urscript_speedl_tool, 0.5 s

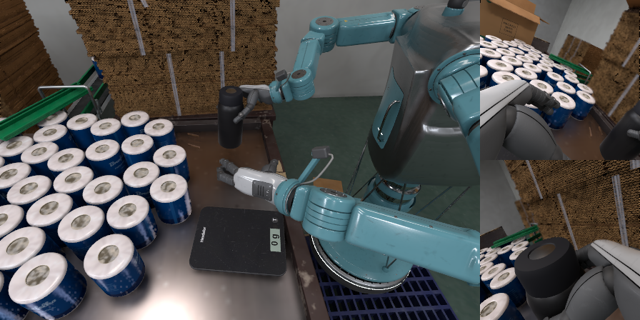R -27 398 635, -70 49 -52, -59 0 81, 67, tips 13 7 124, 21 88 125, 4 90 125. L 26 386 403, -6 41 91, 100 0 6, 96, tips 15 12 123, 21 -106 124, 4 -106 125. Camera 565, 1 68 73, 100 -1 0

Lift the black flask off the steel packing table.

speedl(in_tool([0.071, -0.187, 0.046, 0.54, 0.00, -0.29]), a=5) # right
rq_move(116) # right
set_thumb([0.000, 0.000, 0.000]) # right
set_index([0.001, -0.002, 0.000]) # right
set_middle([0.000, 0.000, 0.000]) # right
speedl(in_tool([0.000, 0.000, 0.000, 0.00, 0.00, 0.00]), a=5) # left
rq_move(0) # left
set_thumb([0.000, 0.000, 0.000]) # left
set_index([0.000, 0.000, 0.000]) # left
set_middle([0.000, 0.000, 0.000]) # left
